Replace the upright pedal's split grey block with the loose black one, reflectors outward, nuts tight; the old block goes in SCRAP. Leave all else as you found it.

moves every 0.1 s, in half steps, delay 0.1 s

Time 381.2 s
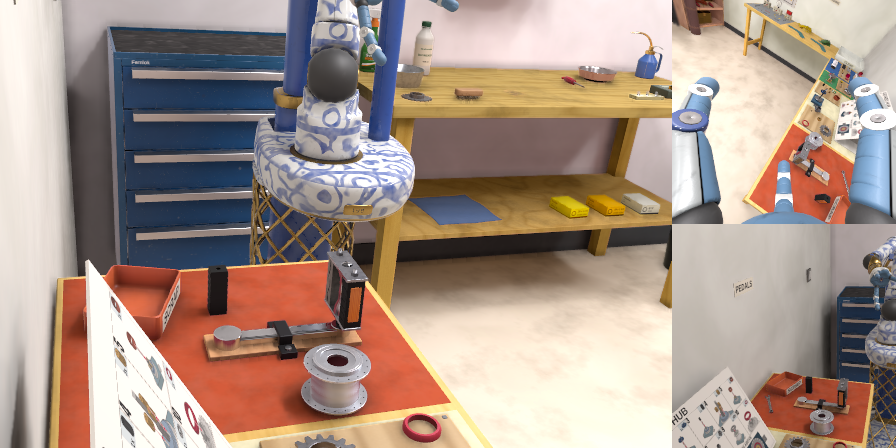C523 R531530532559533426420514442142t500418647i571541647m429541647e503497657

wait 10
B502499495
B509495484
B517490467
B525485452
B531480440
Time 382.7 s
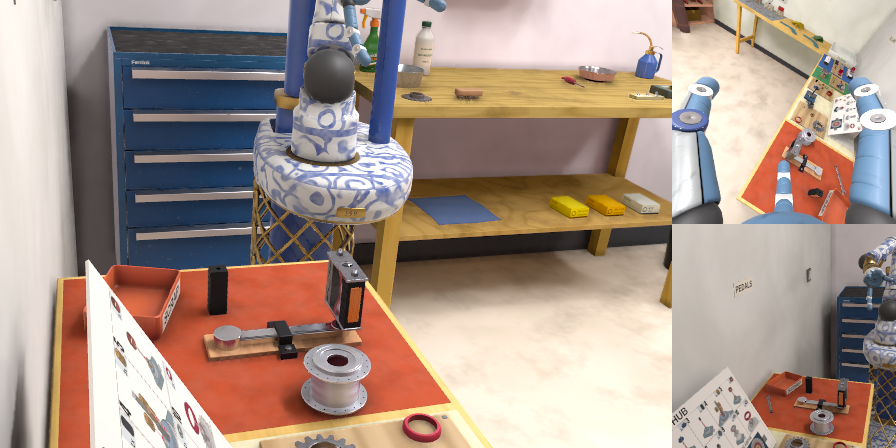C523 R522530525554533422416514448142t500418647i571541647m429541647e503497654

B535477432
B537477428
B536477429
B533479436
B528482445
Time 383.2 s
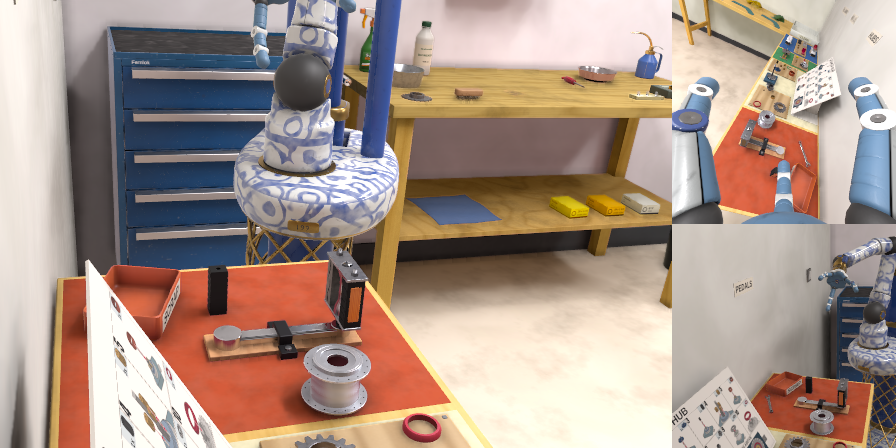C523 R483530503533533412406514470142t500418647i571541647m429541647e497497634

B522487458
B514492472
B506497489
hold
hold
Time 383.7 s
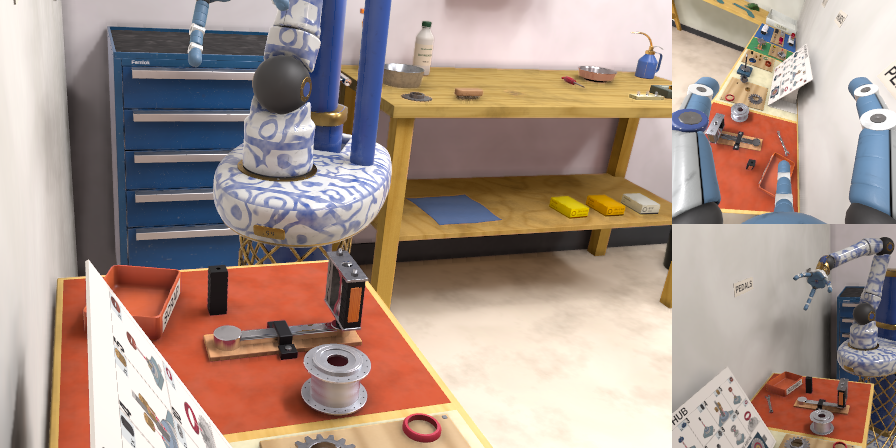C523 R465530497523533409403514480142t500418647i571541647m429541647e491497623

hold
hold
hold
R513510494508506497500t500503500i497498500m503499500
R529522489517512496500t500509500i493496500m507496500
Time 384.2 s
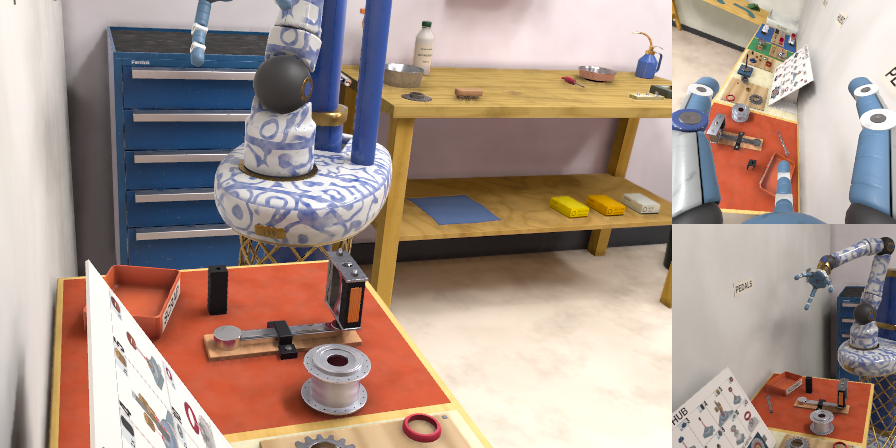C523 R465530498523533409403514481142t500418647i571541647m429541647e491497624

R544532484526516496500t500512500i490494500m510494500
R551538479532518494500t500511500i491495500m509494500
R554542477533520493500t500508500i491495500m509495500
R556546476533522493500t500506500i491495500m509495500
R555548479533522493500t500505500i491495500m509495500e528496463
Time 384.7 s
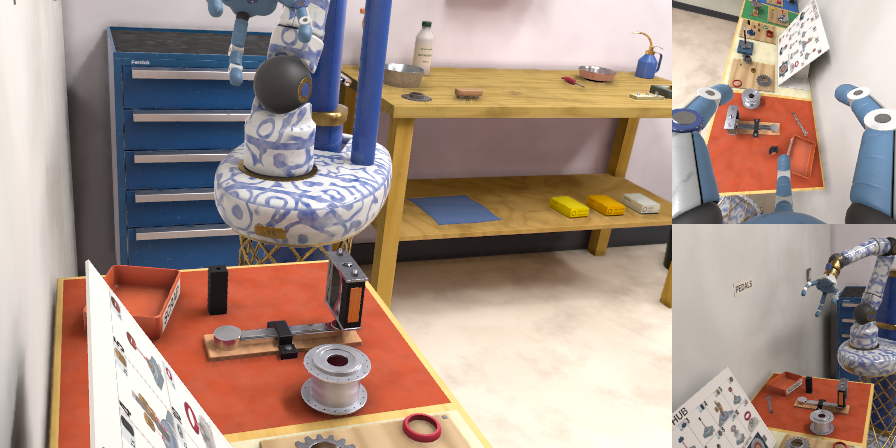C523 R477541493511555417402521501117t500433647i558533647m442533647e498497621

R553548478533522493500t500505500i491495500m509495500e514492458
R548546479532520491500t500506500i491495500m509495500e503490453
R548546479532520491500t500507500i491494500m509494500e505492445
R546548480532520491500t500508500i490494500m510494500
R545550481533522493500t500508499i490494496m510494496
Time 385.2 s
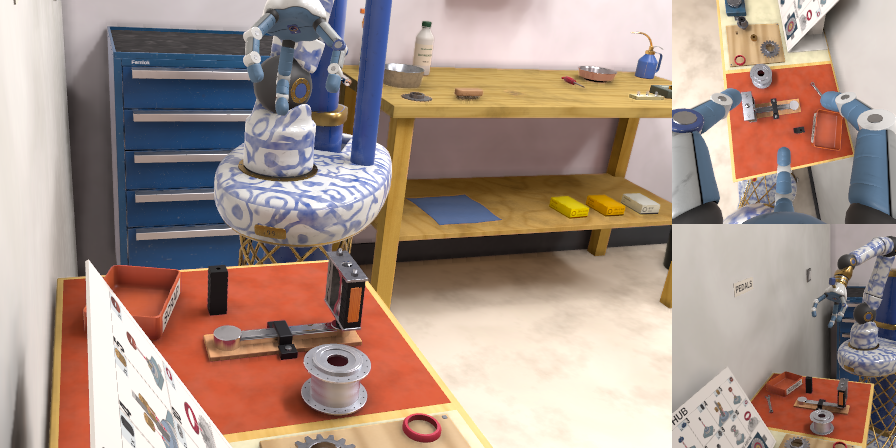C523 R490554488501577436406523526091t500442647i544525647m456525647e502495609

R540552481533522493500t500508500i490494492m510494492e485492429
R540550481532520491500t500508499i490494488m510494488e479494423
R537546484530518491500t500510498i490494489m510494489e490500425
R534542486528518492500t500512493i490495493m510495493e532514432
R534546486529518493500t500512490i490495497m510495497
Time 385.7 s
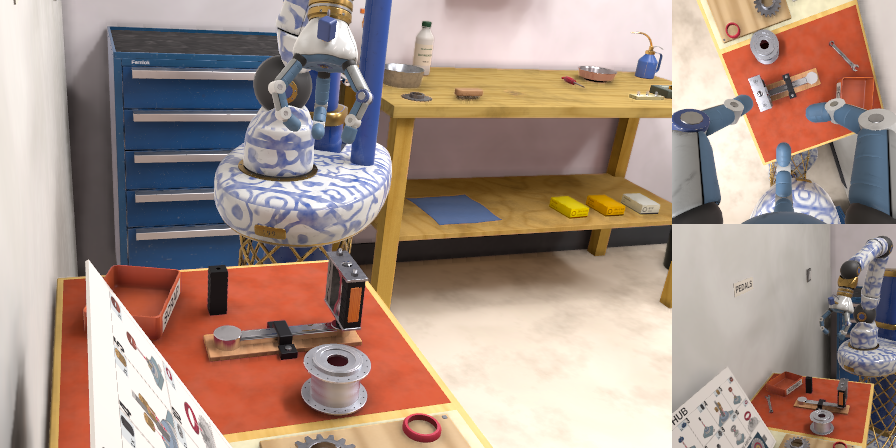C523 R500568484497592462415517550057t500456645i528516635m472516635e500494589

R535554485532520494500t500512489i491495499m509495499
R530558483532520491500t500510492i491494499m509495499
R526558486532520491500t500508496i495497500m505497500
R523552488529518493500t500506499i496498500m504497500
R520544490523514495500t500505500i498499500
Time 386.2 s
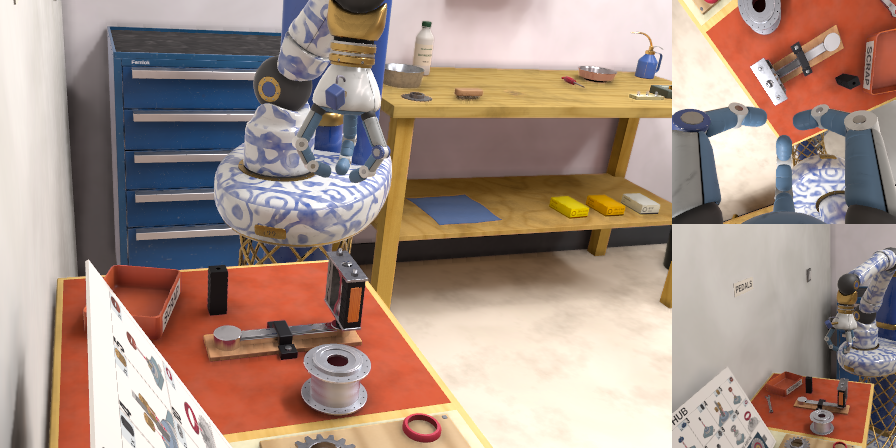C523 R508583481498600491426505568028t500472633i517509633m483510633e517505569

R511526495514510496500t500505500
R503510498505504497500t500507500m501500500
hold
Rt500501499i499499499m501500499
Rt500503498i494497497m506497497
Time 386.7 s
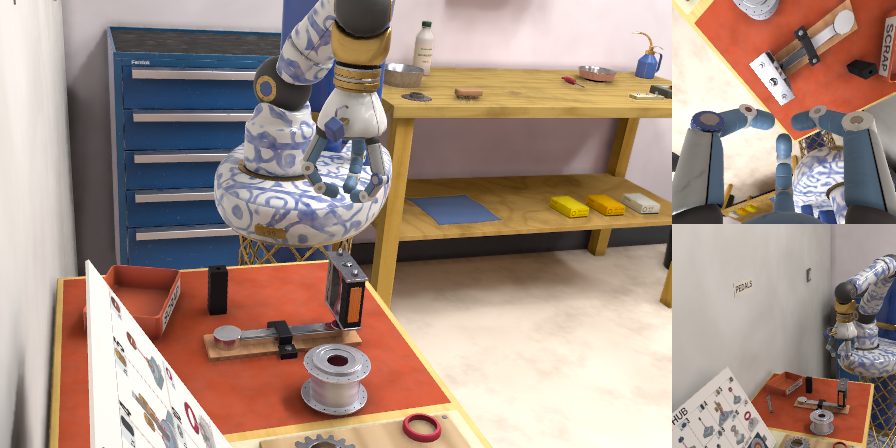C523 R510588480500600500431500572020t500481633i515509633m485509633e521511560

Rt500500499i499500500m501500500
R498498501t500504499i496498498m504498498
Rt500501501i503501501m497501501
R500498500
hold
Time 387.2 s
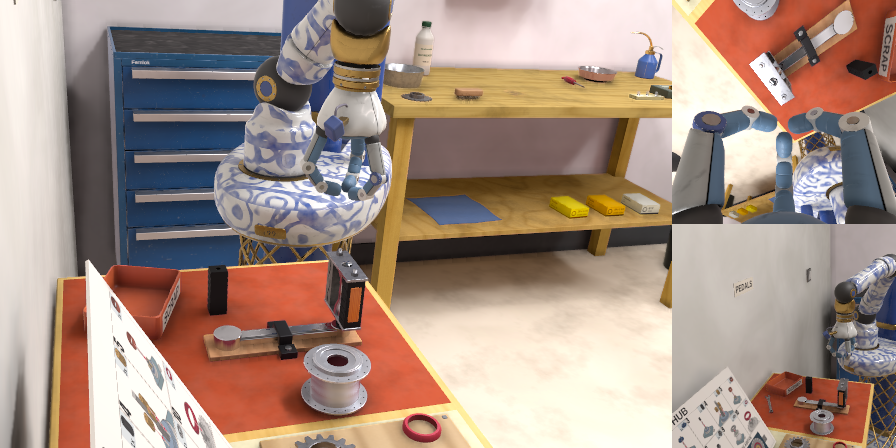C523 R510588480500600500430500572014t500483632i512507631m488507631e521511560

hold
R500498500500520500500
R500502500500536500500e506504498
R501516502500536500500
R499530503500528500500
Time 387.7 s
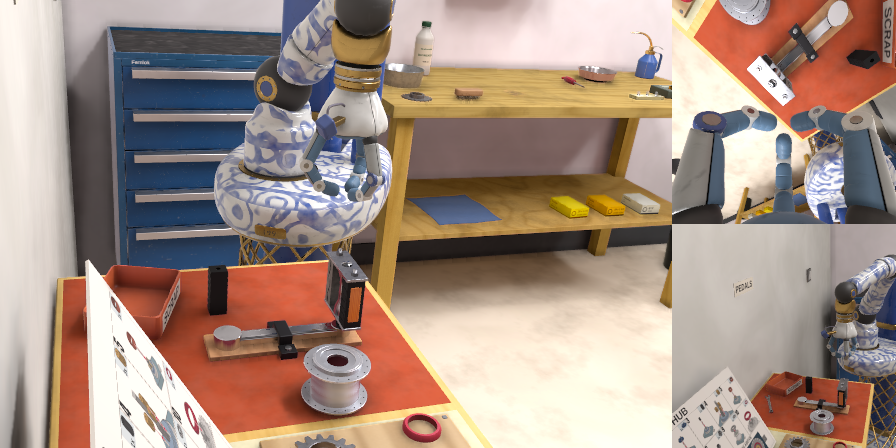C523 R510588480500600500443500582018t500483633i515508632m485508632e521511560

R500546504500528500500
R500554504500532500500
R500550504500528500500
R501536502500522500500
R501520502
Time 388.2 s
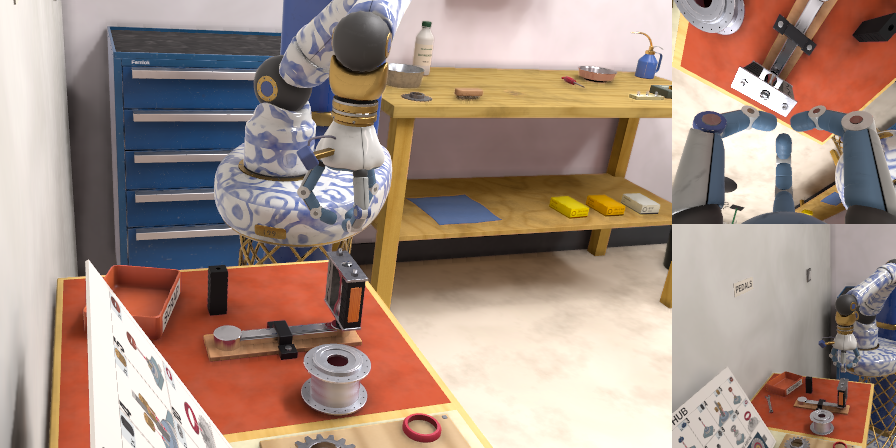C523 R510600481500600500466500594018t500483633i515508632m485508632e526516559

hold
R498500501499500498500
hold
hold
R500510500
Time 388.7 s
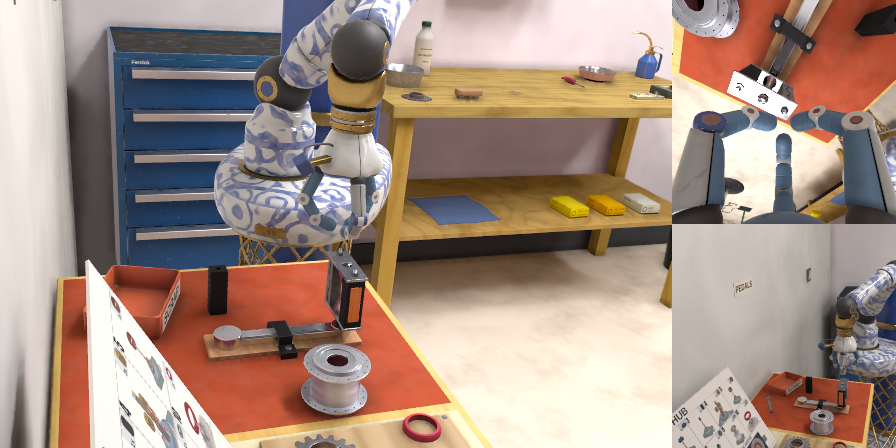C523 R510602481500600500469500595018t500483633i515508632m485508632e527517558

R501522502
R501528502
R501528502
R500524500e500504493
R500518500
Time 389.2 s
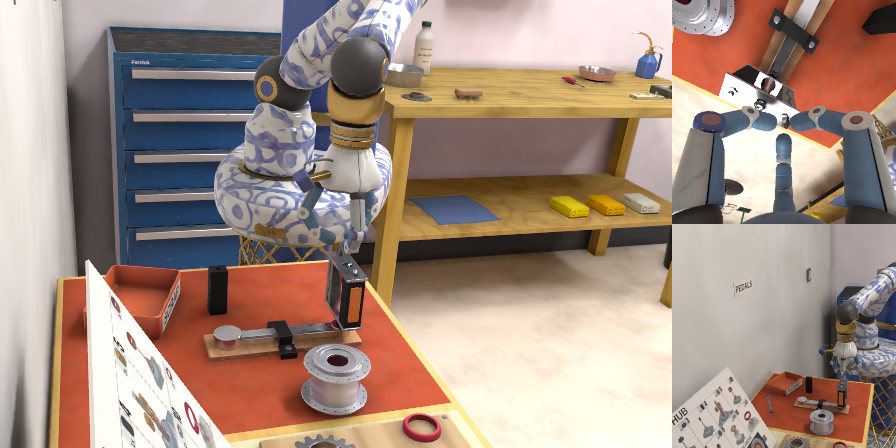C523 R511608482500600500469500595018t500483633i515508632m485508632e529518557

R500514500
R500514500
R500514500
R500514500
hold
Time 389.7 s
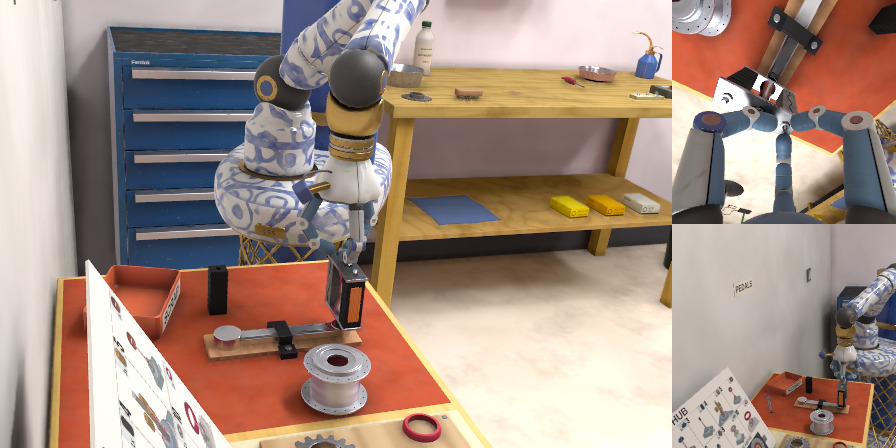C523 R511611481500600499469501595017t500484631i515508632m486508632e529519556

R500512500i500501501
Rt500498502m500501501
Rt500498503i500501502m499501502
hold
R498504501
R498500501t500500502i499500501m501500501
R498500501503498501500t500504501i496498501m504498501
Ri496498500m504498500
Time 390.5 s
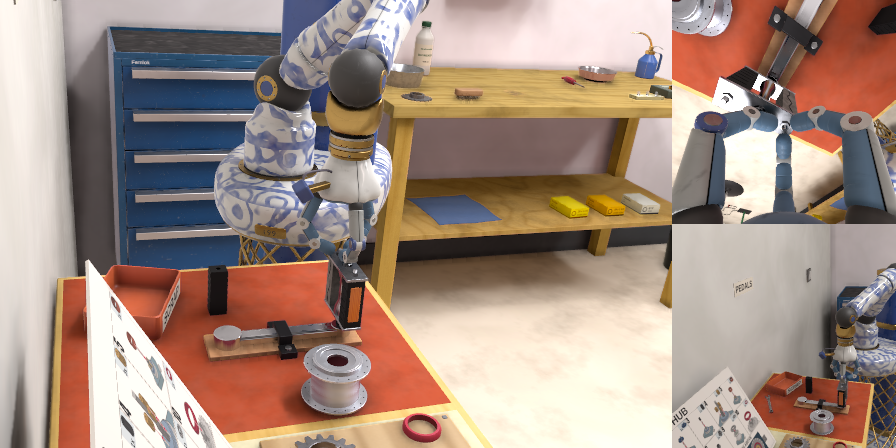C523 R511611482500600499469501595016t500484633i514508633m486508633e529519556

R500500500t500505500i495497500m504498500
Rt500505500i496497500m504498500
Rt500505500i496497500m504498500
Rt500499500i500500499m504497500
R500502500500498500500t500501499i498499499m501499499
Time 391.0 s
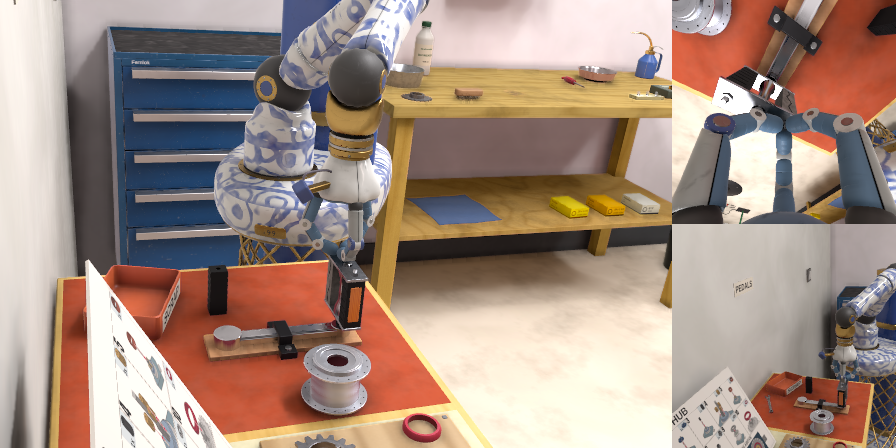C523 R510610481500600500468500595005t500490634i509506634m491505633e529519556

R500502500500490500500t500504497i494497496m505497496
R500500500500478500500m504498496
R500500500500456500500
R500502500500438500500i495496496e478484500
R500502500500430500500
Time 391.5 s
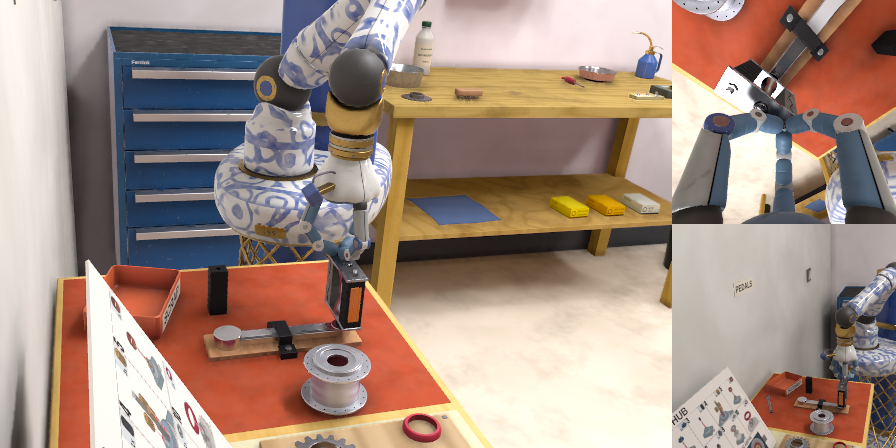C523 R511611482500600500447500585004t500490633i509506633m491505632e528518556

R500500500500426500500
R500500500501414502500
R500502500499398503500
R500502500500392500500e490494499
R500502500500390500500e497500499
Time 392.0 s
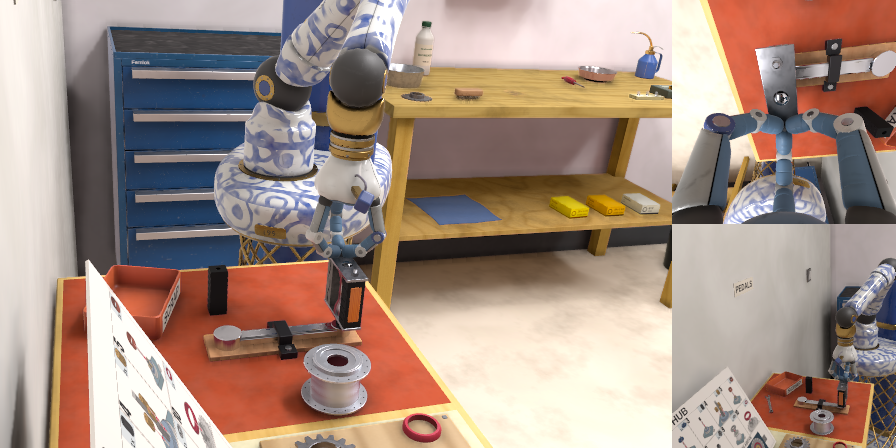C523 R511610482500600500402500522004t500490633i509506633m491505632e522514555

R500502500500388500500e499502498
R500502500500388500500e502502499
R499502498501388502500e503504498
R500502500501388502500e503502498
R502502499501388502500e501502497
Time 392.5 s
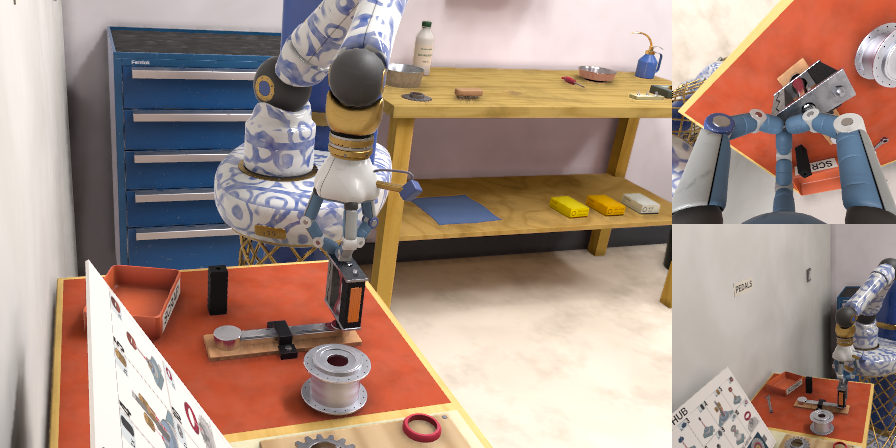C523 R510610482500600500430500428004t500490633i509506633m491505632e522514555

R502502499500390500500e503502498
R502502499500388500500
R502502499501390502500e496500498
R502502499501390502500e504506500
R502502499501388502500e507506500
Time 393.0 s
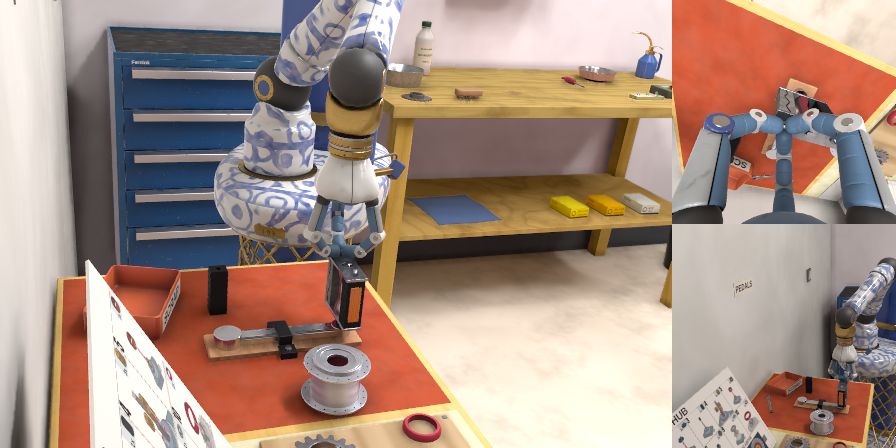C523 R510610482500600500524500403004t500490633i509505632m491505632e521514555

R502502499500388500500e503502498
R502502499500388500500e502500499
R502502499501390502500e504502500
R500502500501388502500e499500498
R500502500501388502500e497500499
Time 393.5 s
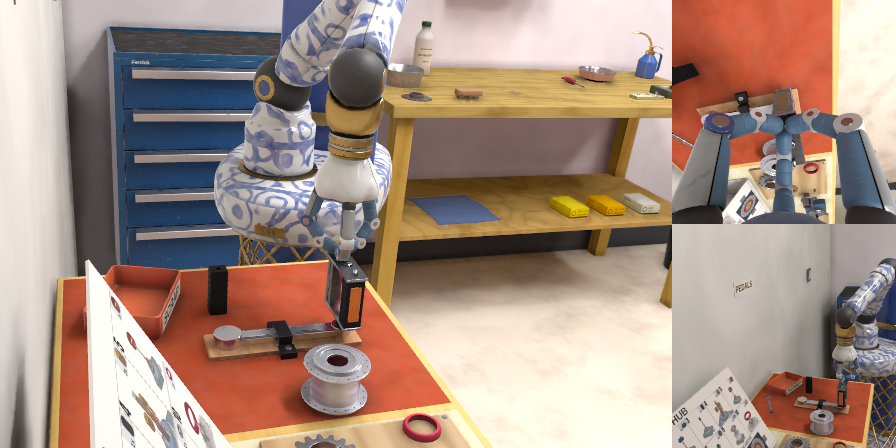C523 R510610482500600500595500469004t500490633i509505632m491505632e522514555

R500502500500388500500e500502500
R502502499500390500500e503502501
R500502500500392500500t500503499i497497498m503499498e498498501
R500502500501408502500t500501499i499499499m501500499
R500502500501430502500t500499500i501500500m499500500
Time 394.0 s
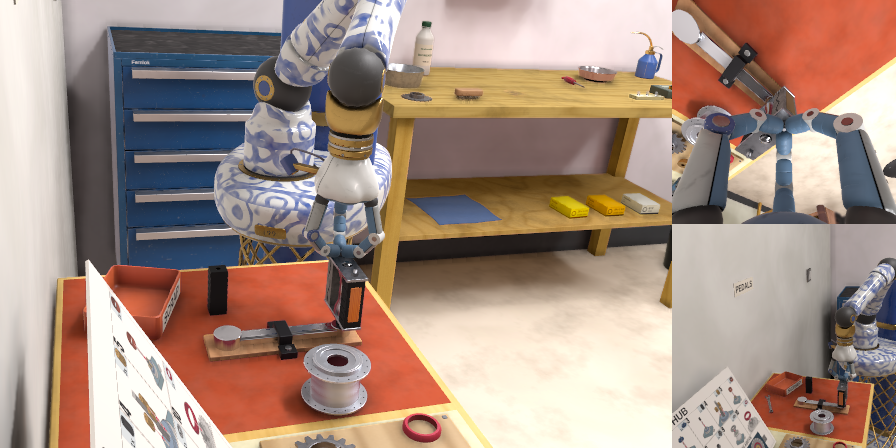C523 R510610481500600500578500563004t500490633i509505633m491505632e521514555

R500502500500462500500t500498500i501501500m499501500
Rt500497500i502501500m498501500
Rt500497500i503501500m497502500
R500500500500500500500t500496500i504502500m496502500
R500500500
